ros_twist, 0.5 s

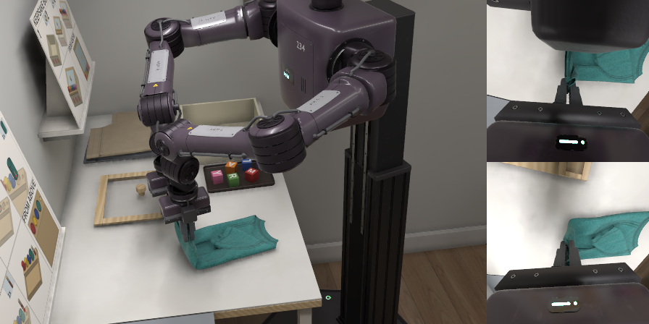R 462 -36 103, -1 10 -100, -100 6 2, 5. L 467 64 103, -2 -9 -100, -100 6 2, 5. Base. Camera 827 1320 1096, -32 -79 -52, -91 41 -5

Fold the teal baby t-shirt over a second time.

right_twist: {linear: {x: -0.092, y: 0.004, z: 0.025}, angular: {x: 0.00, y: -0.12, z: 0.00}}
right_gripper: {position: 0.000}
left_twist: {linear: {x: -0.092, y: 0.005, z: 0.026}, angular: {x: -0.01, y: -0.12, z: 0.00}}
left_gripper: {position: 0.000}
cmd_vel: {linear: {x: 0.000, y: 0.000}, angular: {z: 0.000}}
